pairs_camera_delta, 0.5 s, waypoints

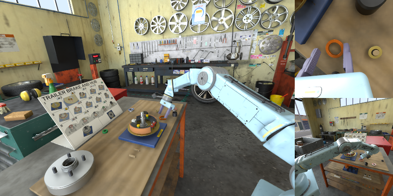R 86 96 879, -41 91 8, -46 -28 84, 58. Base. Camera 451, -8 -93 -36

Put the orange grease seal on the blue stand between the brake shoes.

position x=+3 y=+14 z=+4 | base forward=+0 left=+0 turn_left=+0.0
